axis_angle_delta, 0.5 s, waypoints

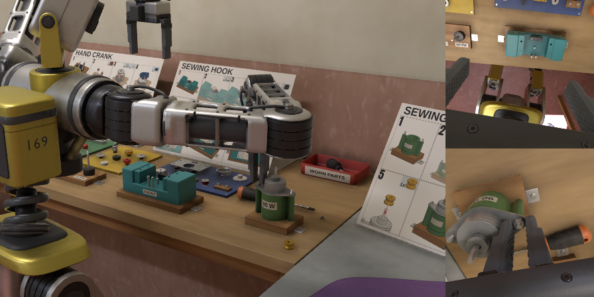R 378 -272 106, 0 0 -100, -12 99 0, 15. L 346 52 367, 0 0 -100, 0 -100 0, 110. Base. Camera -667 -1100 608, 71 64 -31, 67 -74 0

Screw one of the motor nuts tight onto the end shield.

right position: 0.0 -0.1 -0.6; rotation: -0.01 -0.01 1.00 11.7; gripper: 0.0
left position: 0.0 0.0 0.0
base: 0.0 0.0 0.0
